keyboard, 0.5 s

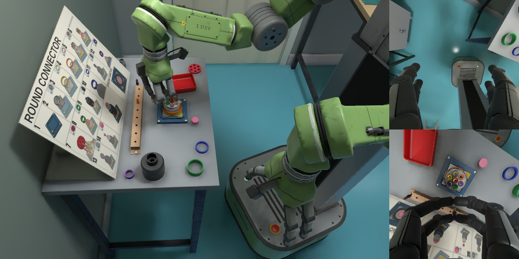R -80 650 589, -1 100 0, 52 0 -85, 0, tips 18 -7 130, 18 6 130, -18 10 130, -18 -9 131. L 185 573 235, 0 100 0, -40 0 92, 126, tips 18 74 147, 18 -74 147, -18 -74 147, -18 74 147. Base. Camera 749, 3 81 58, 100 -4 0

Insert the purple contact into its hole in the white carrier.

R> d47 f17 w12 q1 thumb 0 4 -2 index 0 -6 -3 middle 0 -6 -3 ring 0 6 -4
